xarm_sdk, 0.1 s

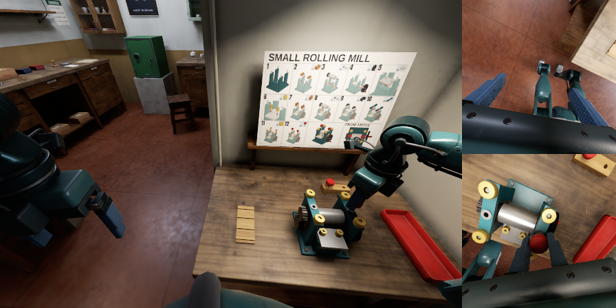R 356 -374 169, 0 0 -100, 41 -91 0, 28. L 290 221 270, -1 0 -100, 0 -100 0, 110. Base. Camera 115 -10 552, 78 -9 -61, -12 -99 0
right.set_servo_cartesian([356.3, -374.1, 168.8, -179.9, 0.0, 24.0])
right.set_gripper_position(218)
left.set_servo_cartesian([289.7, 221.0, 270.3, 179.8, 0.3, 0.0])
left.set_gripper_position(850)
base.move(0.0, 0.0, 0.0)

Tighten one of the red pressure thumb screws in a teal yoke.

right.set_servo_cartesian([356.2, -373.9, 169.1, -179.9, 0.0, -4.5])
right.set_gripper_position(2)
left.set_servo_cartesian([289.7, 221.0, 270.1, 179.8, 0.3, 0.0])
